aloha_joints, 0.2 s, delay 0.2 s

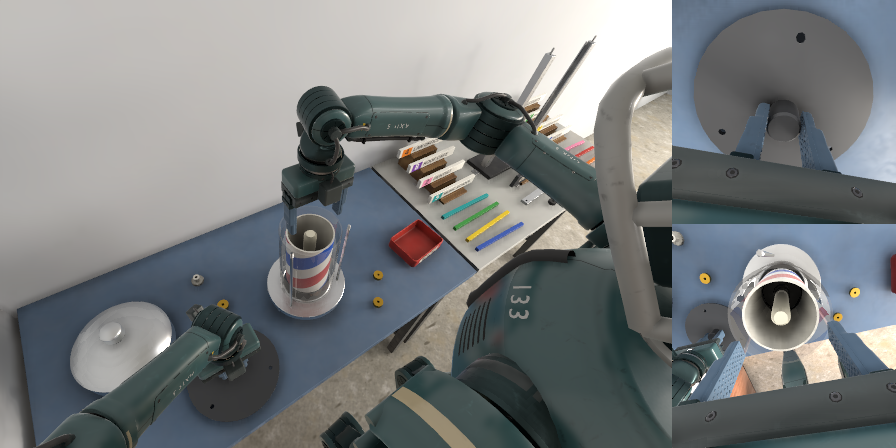R joints 94 -1 -82 77 -88 99 -101, 438 83 304, 0 0 -100, -1 -100 0, 88. L joints 84 63 -123 112 -110 56 -124, 359 311 37, 1 1 -100, 0 -100 -1, 31. Torso joints 411. Base. Camera 122 315 766, 47 -43 -77, -56 -82 11
[1.469, 1.107, -2.153, 1.951, -1.922, 0.975, -2.168, 0.28, 1.635, -0.021, -1.435, 1.338, -1.536, 1.721, -1.768, 0.80, 0.411, 0.000, 0.000, 0.000]

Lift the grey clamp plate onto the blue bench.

[1.439, 1.078, -2.167, 1.910, -1.934, 0.933, -2.161, 0.19, 1.632, -0.040, -1.442, 1.291, -1.549, 1.710, -1.798, 0.80, 0.410, 0.000, 0.000, 0.000]
